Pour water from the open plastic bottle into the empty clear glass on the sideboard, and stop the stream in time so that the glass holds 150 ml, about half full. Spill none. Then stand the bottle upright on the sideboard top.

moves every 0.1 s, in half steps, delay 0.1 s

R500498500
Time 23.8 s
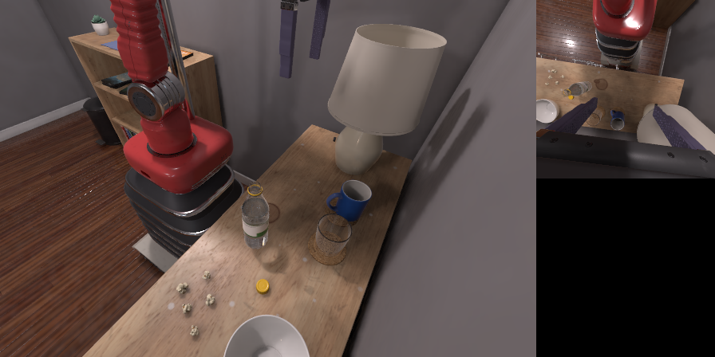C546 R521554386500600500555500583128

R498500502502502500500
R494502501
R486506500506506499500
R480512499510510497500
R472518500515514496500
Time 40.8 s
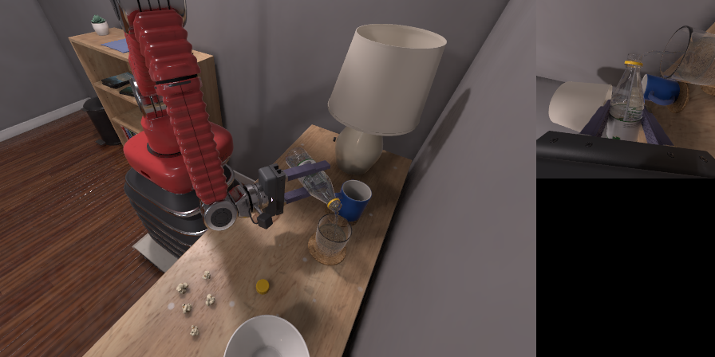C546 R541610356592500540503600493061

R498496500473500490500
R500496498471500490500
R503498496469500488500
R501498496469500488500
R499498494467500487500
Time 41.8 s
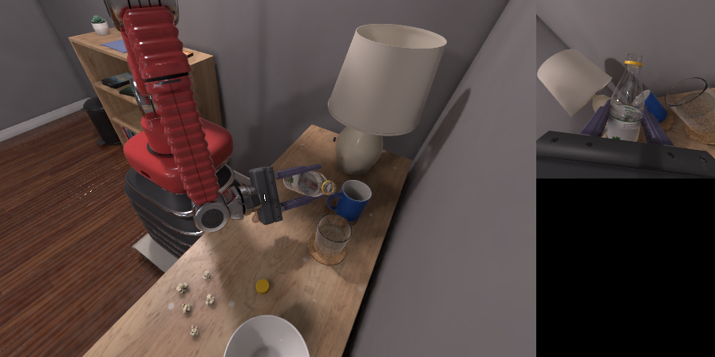C546 R537610351593503536521576439061

R454496469465510489500
R454494469465510489500
R454494471465510489500
R452496471465510491500
R452498471465510493500
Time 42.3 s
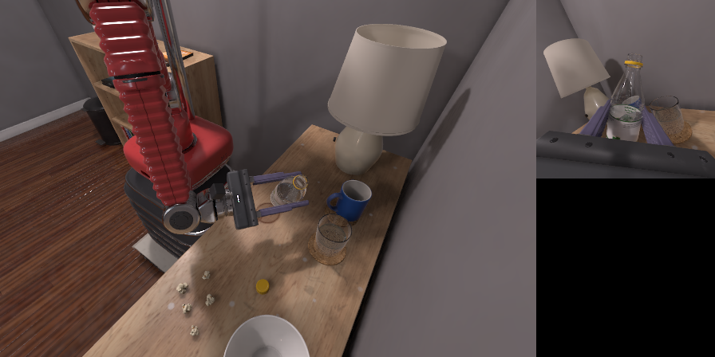C546 R524610343596503526521549416061

R452498469465508493500
R454500469465508493500
R454504471465510493500
R454506471465510493500
R457510474469508493500
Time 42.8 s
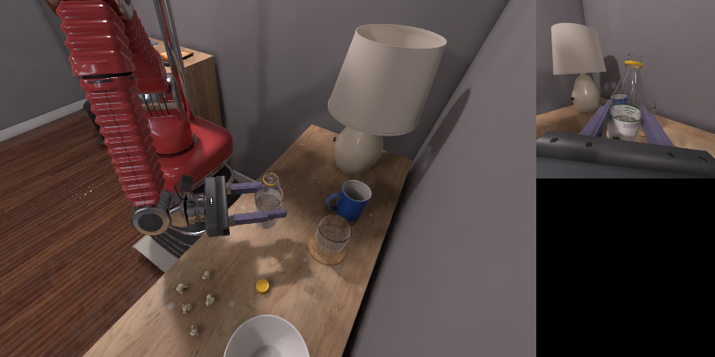C546 R513610336598504517516521403061

R469520479476506497500
R480530487484504498500
R491532493492502499500
R496528497
R500518500
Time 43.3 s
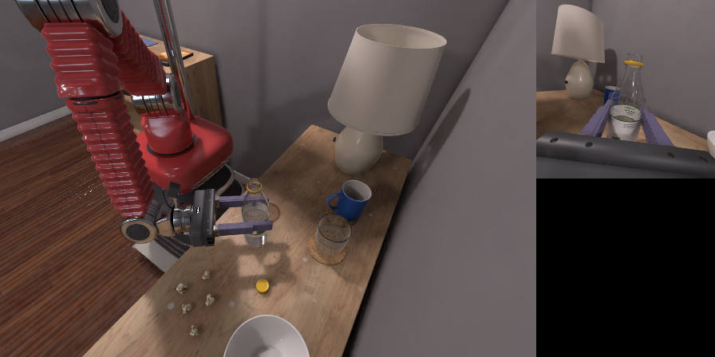C546 R506617331599503512512501401061

R500508502
hold
hold
R500500500
R500500500500500500500
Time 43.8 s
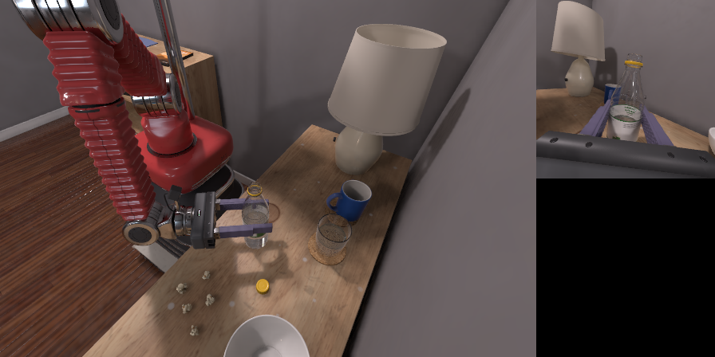C546 R506620331599504512512500401061

hold
hold
hold
R500496500500500500500
hold
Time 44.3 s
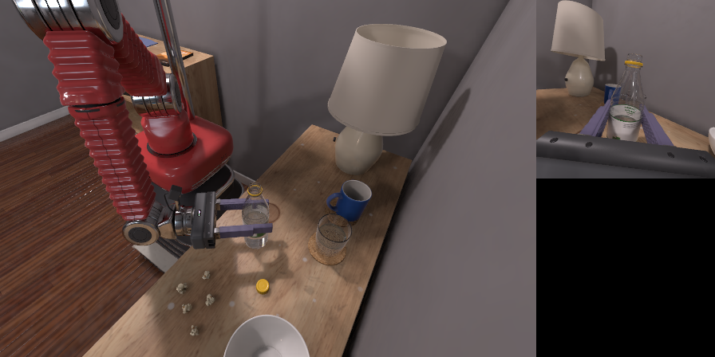C546 R506620331599504512512500401061

hold
hold
R500498500500500500524
hold
hold
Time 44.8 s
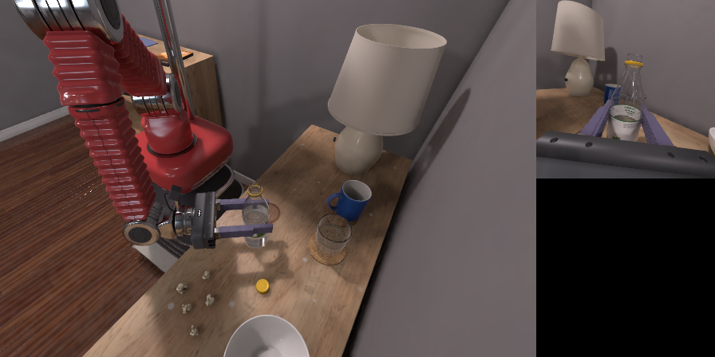C546 R506620331599504512512501401061

hold
hold
hold
R498498500500500500506
R492498501
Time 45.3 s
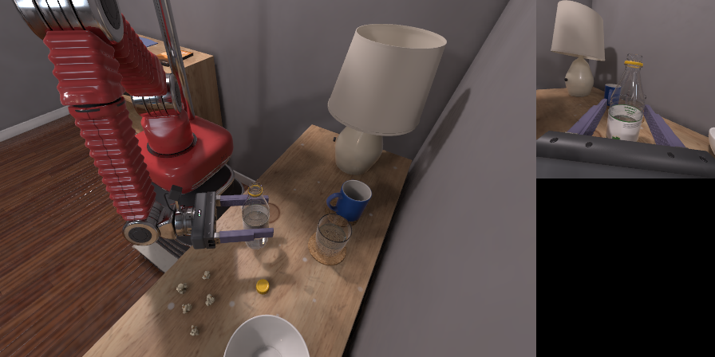C546 R506620331599504512512501401089

R482500499500500500513
R464498497
R444494494498500500518
R424488491
R411482489500500500513
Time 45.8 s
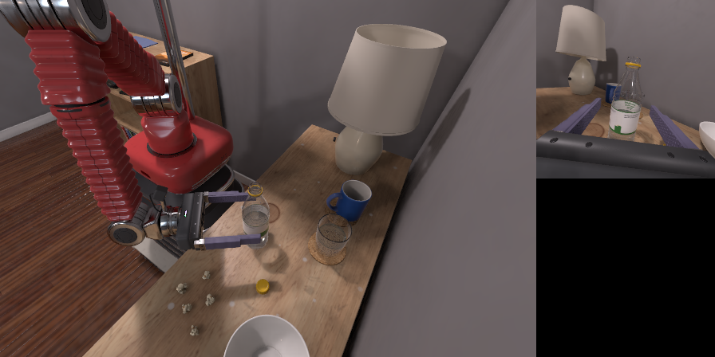C546 R496619330599504511511500401117

R411478489
R419476490500498500503
R438478493
R460484496
R480490497
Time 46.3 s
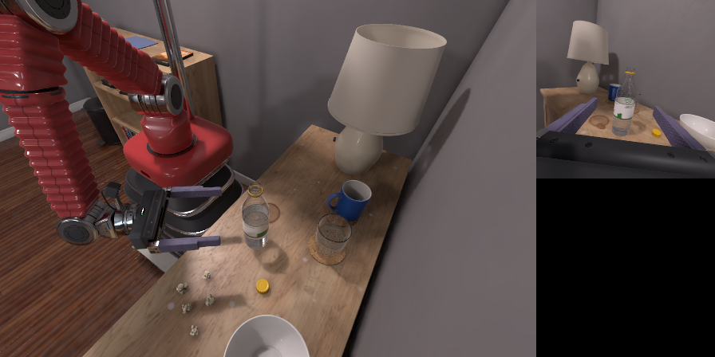C546 R476614328599504512512500401128

hold
hold
hold
hold
hold
